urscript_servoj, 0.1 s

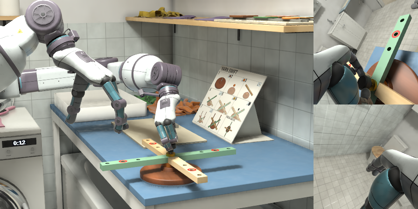R joints 135 84 -65 104 72 -96 43, 641 -609 290, 0 0 -100, 87 -49 0, 119, tips 21 -14 152, 30 130 154, 6 130 155. L joints 130 18 -88 79 108 -57 -47, 825 -159 96, 26 -4 -97, 15 99 0, 16, tips 23 -33 133, 26 -83 135, 9 -55 79. Torso joints 288. Camera 796 -1773 547, -1 98 -19, 100 1 -1
servoj([2.3490, 1.4737, -1.1377, 1.8210, 1.2522, -1.6801, 0.7441]) # right
rq_move(0) # right
set_thumb([0.021, -0.014, 0.152]) # right
set_index([0.030, 0.130, 0.154]) # right
set_middle([0.006, 0.130, 0.155]) # right
servoj([2.2737, 0.3218, -1.5364, 1.3849, 1.8769, -0.9919, -0.8120]) # left
rq_move(220) # left
set_thumb([0.023, -0.033, 0.133]) # left
set_index([0.026, -0.083, 0.135]) # left
set_middle([0.009, -0.055, 0.079]) # left
set_torso([0.288])

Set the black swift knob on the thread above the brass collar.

servoj([2.3484, 1.4749, -1.1380, 1.8224, 1.2529, -1.6794, 0.7447]) # right
servoj([2.2109, 0.2469, -1.4350, 1.2147, 2.0314, -1.2378, -1.2527]) # left
rq_move(252) # left
set_thumb([0.024, -0.040, 0.131]) # left
set_index([0.027, -0.073, 0.132]) # left
